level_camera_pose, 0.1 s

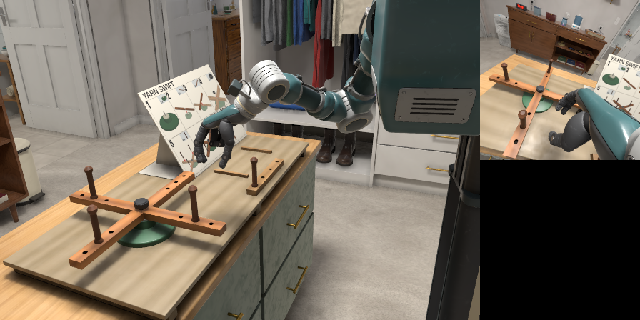R -81 398 909, -20 94 -26, -84 -3 55, 42, tips 15 18 124, 24 75 126, 6 75 126, -10 40 65, -21 39 59. Base. Camera 619, -2 40 91, 100 4 0
R480600477480594474416497555042t500500500i500500500m500500500r500500500l500500500 B500500500

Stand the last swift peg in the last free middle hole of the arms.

R487601488479594474420498560043l500500501
